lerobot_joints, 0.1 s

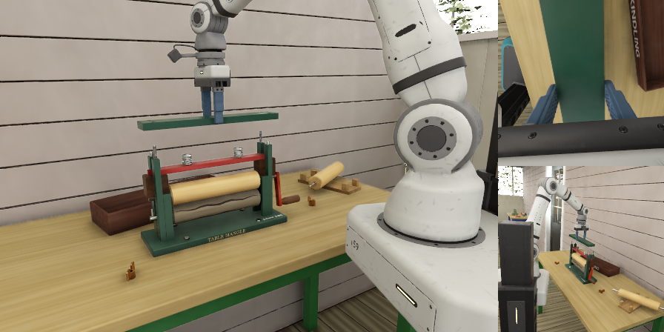R joints 46 17 102 0 61 -67, 401 -358 305, 1 0 -100, 35 -94 0, 57. Torso joints 511. Base. Camera 449 494 390, -15 -96 -24, -99 16 -2
{"j1.pos": 46.5, "j2.pos": 16.6, "j3.pos": 102.2, "j4.pos": 0.3, "j5.pos": 60.8, "j6.pos": -67.1, "grip.pos": 52, "t1.pos": 510.7, "forward.pos": 0.0, "left.pos": 0.0, "turn_left.pos": 0.0}

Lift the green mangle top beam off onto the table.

{"j1.pos": 43.9, "j2.pos": 13.8, "j3.pos": 107.2, "j4.pos": 0.3, "j5.pos": 58.6, "j6.pos": -64.6, "grip.pos": 43, "t1.pos": 510.6, "forward.pos": 0.0, "left.pos": 0.0, "turn_left.pos": 0.0}
